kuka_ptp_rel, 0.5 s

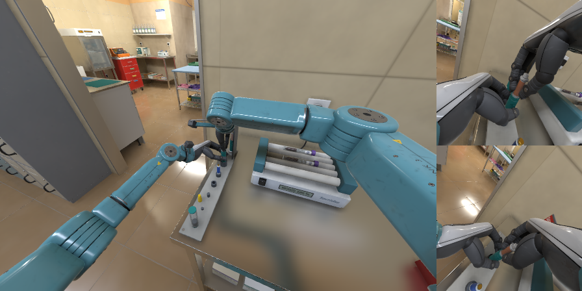R joints 103 21 -90 86 56 -90 88, 618 -113 107, 0 0 -100, 91 -41 0, 5, tips 10 36 123, 24 55 124, 6 58 125. L joints 64 3 -47 56 -91 42 -160, 617 -118 59, -29 -86 -42, -95 32 0, 12, tips 15 -33 123, 21 -58 125, 4 -62 125. Torso joints 260. Base. Head -10 36. Camera 173 -16 449, 79 -14 -59, -17 -99 0

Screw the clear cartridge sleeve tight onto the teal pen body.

R: PTP_REL {A1 -0.01, A2 -1.15, A3 0.01, A4 -1.27, A5 -0.08, A6 -1.88, A7 2.39}
R: GRIP(0.0)
R: SET_thumb({thumb_x -0.6, thumb_y -4.3, thumb_z 2.3})
R: SET_index({index_x 0.5, index_y 1.9, index_z 1.1})
R: SET_middle({middle_x 0.1, middle_y 2.3, middle_z 1.5})
L: PTP_REL {A1 -0.16, A2 0.05, A3 0.13, A4 0.09, A5 0.18, A6 -0.05, A7 -0.24}
L: GRIP(0.1)
L: SET_middle({middle_x 1.0, middle_y 1.2, middle_z -1.1})
